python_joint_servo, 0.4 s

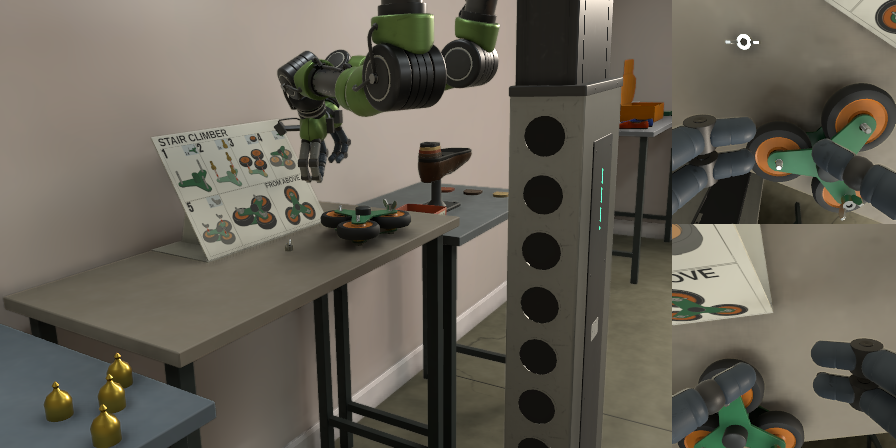R joints 4 6 90 40 -94 93, 509 -177 143, 0 -1 -100, -7 -100 1, 35, tips 0 -26 130, 12 25 131, -12 25 131. L joints -26 -8 105 28 -68 133, 404 17 142, 0 0 -100, 36 -93 0, 35, tips 0 26 130, 12 -26 131, -12 -26 131. Torso joints 820. Base. Camera -439 1165 398, 55 -80 -24, -83 -56 -4
right.servo_j([0.073, 0.100, 1.566, 0.699, -1.641, 1.632])
right.gripper.move(0.035)
right.move_thumb(0.000, -0.026, 0.130)
right.move_index(0.012, 0.025, 0.131)
right.move_middle(-0.012, 0.025, 0.131)
left.servo_j([-0.452, -0.147, 1.834, 0.494, -1.183, 2.317])
left.gripper.move(0.035)
left.move_thumb(0.000, 0.026, 0.130)
left.move_index(0.012, -0.026, 0.131)
left.move_middle(-0.012, -0.026, 0.131)
torso.move(0.820)
base.move(0.000, 0.000, 0.000)

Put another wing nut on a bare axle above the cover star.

right.servo_j([0.072, 0.102, 1.562, 0.698, -1.640, 1.631])
right.gripper.move(0.034)
right.move_thumb(0.000, -0.027, 0.130)
left.servo_j([-0.449, -0.146, 1.831, 0.496, -1.184, 2.314])
left.move_thumb(0.000, 0.027, 0.130)
left.move_middle(-0.012, -0.025, 0.130)
base.move(-0.044, -0.080, 0.105)
